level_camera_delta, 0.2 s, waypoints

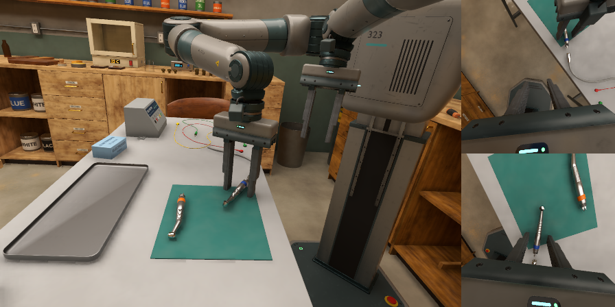R 42 304 523, 0 100 0, -90 0 43, 48. L 229 198 617, -11 97 -23, -90 0 43, 48. Camera 319, 3 39 92, 100 -7 0

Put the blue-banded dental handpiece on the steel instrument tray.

R501500500500499500466 L500500500
